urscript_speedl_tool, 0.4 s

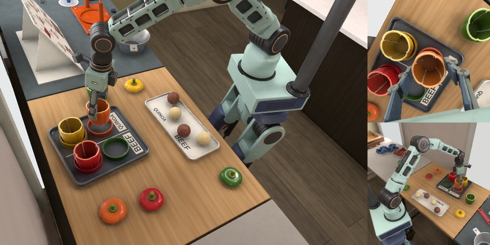R -201 754 741, -13 99 3, 16 0 99, 73. Base. Camera 872, 9 73 68, 99 -12 0

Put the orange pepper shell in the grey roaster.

speedl(in_tool([-0.008, -0.001, 0.061, 0.00, 0.00, 0.00]), a=5)
rq_move(124)
set_base([0.000, 0.000, 0.000])
